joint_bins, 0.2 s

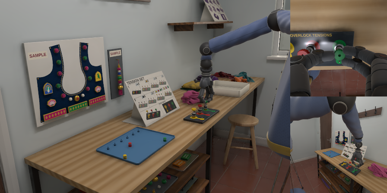R joints 107 64 -128 89 -67 7 -153, 731 -635 71, 0 0 -100, -5 -100 0, 16, tips 0 -20 158, 15 18 160, -15 18 160. Torso joints 731. Camera 3 915 581, 61 -75 -26, -78 -62 -4

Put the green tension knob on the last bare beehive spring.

127 128 128 127 129 128 128 2 128 128 128 128 128 128 128 128 128 128
